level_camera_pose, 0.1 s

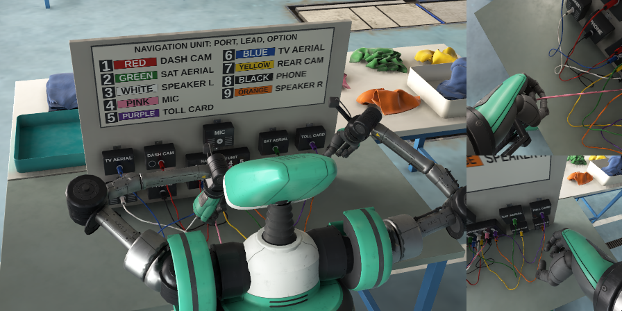R 296 978 1417, -55 84 -3, 34 25 91, 12, tips 17 28 106, 18 66 108, 6 43 75, -10 40 66, -21 39 59. L -9 1079 1267, 47 80 36, 83 -54 10, 0, tips 17 -43 107, 19 -51 108, 7 -45 63, -10 -43 56, -22 -42 51. Base. Camera 1272, 2 57 82, 100 -3 0
R574745604445584497534525591012t500500500i500500500m500500500r500500500l500500500 L498770567547580536583446510000t500500500i500500500m500500500r500500500l500500500 B500500500

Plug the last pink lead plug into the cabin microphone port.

Rt500499500l500500499 L496765567549580536583445509000t505479484i505520484l501500501
